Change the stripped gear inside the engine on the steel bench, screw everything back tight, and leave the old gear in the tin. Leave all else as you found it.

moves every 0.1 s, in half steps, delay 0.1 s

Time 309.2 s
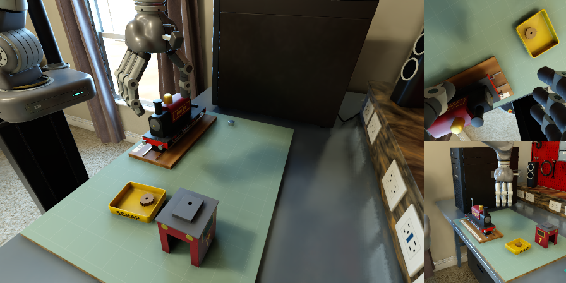C533 R471550377500600501424500435107t500432676i530564678m500562678r470564678e389445423

R527514424498420498500t500515500i500493500m500493500r500493500
R527512422498418498500t500501500i500499500m500500501r500499500
R527512420500418498500i500502500m500503500r500502500
R529514418500416498500t500494499
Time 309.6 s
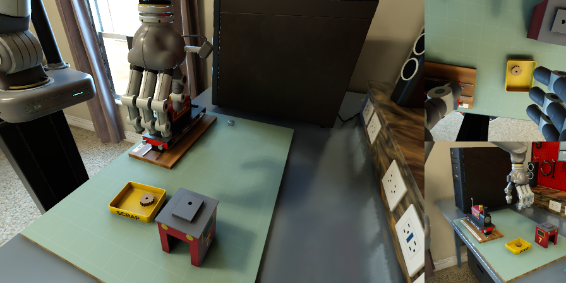C533 R477554360499600500477500403097t500440677i530560678m500559679r470560678e399451414

R529516418500416498500
R529514418500416500500
R529514418500414500500
R529516418500414498500
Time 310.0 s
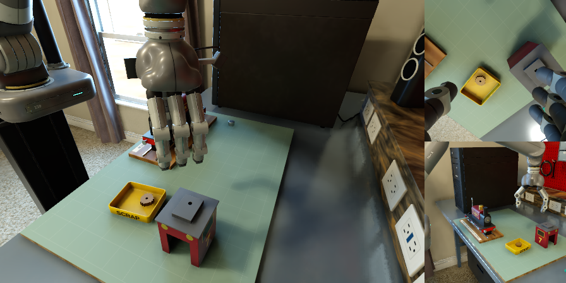C533 R483557342499600501541501409105t500435676i530563678m500563678r470563678e407460400

R529518418500416498500
R525532428498426498500
R521552442498438498500
R514552464500460498500
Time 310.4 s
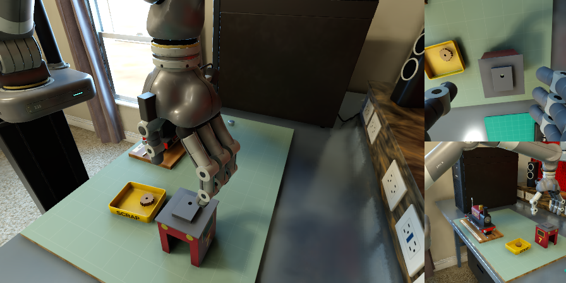C533 R490565323499600500588501453105t500435676i530563678m500563678r470563678e414475383

R504540486
R500522500
R500508504
R500500502498500500500
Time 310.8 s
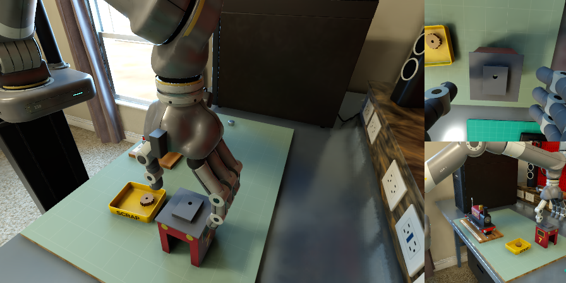C533 R490571321500600501591500459105t500435676i530563678m500563678r470563678e415478381

hold
R500500500
R502514500
R502530500
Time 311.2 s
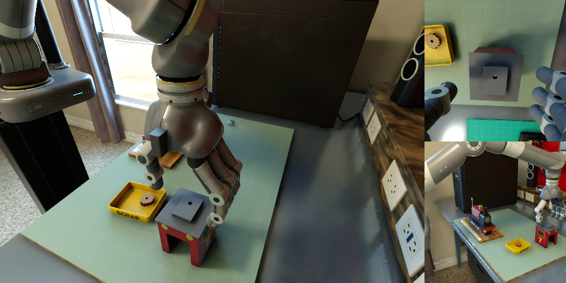C533 R490572321500600500591500459105t500435676i530563678m500563678r470563678e415478381

R502546500
R500556500
R500554500
R500540500
